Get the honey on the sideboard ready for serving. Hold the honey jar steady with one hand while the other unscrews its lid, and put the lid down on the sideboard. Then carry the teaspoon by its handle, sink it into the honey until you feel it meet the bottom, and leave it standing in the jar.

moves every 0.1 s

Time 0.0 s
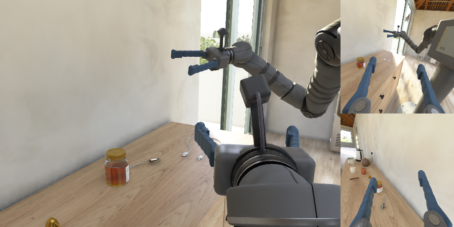C516 R510531509409507459459469585124e637573522 L532544361512507599599500488124e600571282

hold
R497502498498501498500 L498501502500499500500
R493506494495501494496 L495503505499498500500
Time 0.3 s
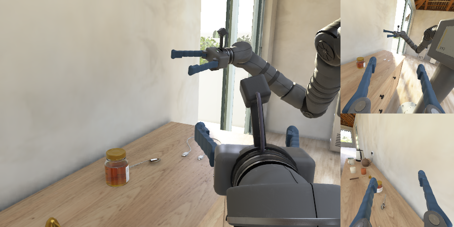C516 R510531509409507459459469586124e637573522 L532544361512507599599500488124e600571282

R484514487489503487500 L487508511498496499500
R474523479483505478497 L479514519497494499500
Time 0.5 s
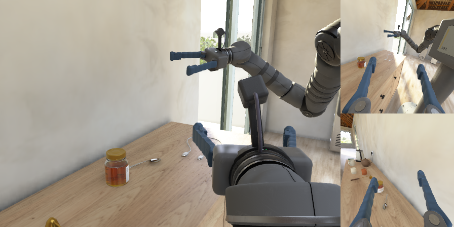C516 R508533508409510459458475587120e636572523 L531544362510508599599500489124e599572283

R466530471477508471500 L470520526496491499500
R461535466473510467497 L464524532496489499500
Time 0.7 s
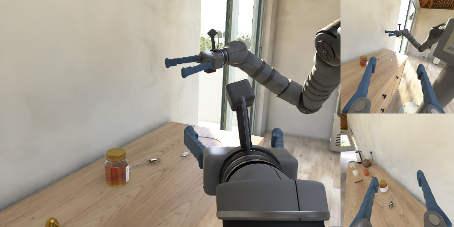C516 R504536505410516460458486590117e633568527 L528546365508509599600499492124e598573285

R460537464472513465500 L461526536495487498500
R460538464472515463497 L460526539495486498500
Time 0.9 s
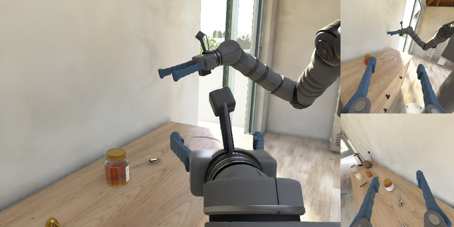C516 R496543498412529462464513592114e626565531 L521551371501512599600498499124e596574289

R461537465473517463500e438470519 L460526540494486498500e488512529
R463537466474519463496 L460526541494485498500
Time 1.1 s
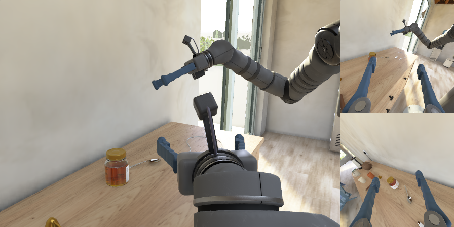C516 R490549492416541464476533591111e617560534 L514555378494515599600497507124e594576293

R466535467476521464500 L462526542494485498500
R469533468479523465500 L463525542494485498500
